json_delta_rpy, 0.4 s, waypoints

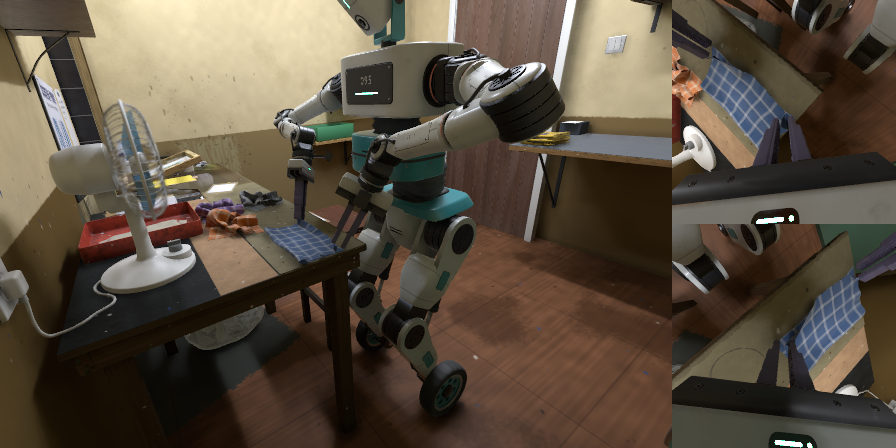R 326 -129 782, 33 33 -88, 62 62 47, 16. L 325 108 782, 33 -34 -88, -62 62 -47, 16. Base. Camera 714 744 1134, -47 -79 -38, -84 53 -6

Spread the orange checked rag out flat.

{"right": {"position": {"x": -7.5, "y": -17.8, "z": 32.7}, "rotation": {"roll": -6.3, "pitch": 10.1, "yaw": -11.6}}, "left": {"position": {"x": -6.6, "y": 26.8, "z": 32.3}, "rotation": {"roll": 6.4, "pitch": 10.5, "yaw": 10.9}}, "base": {"forward": -0.2, "left": 0.0, "turn_left": 0.0}}
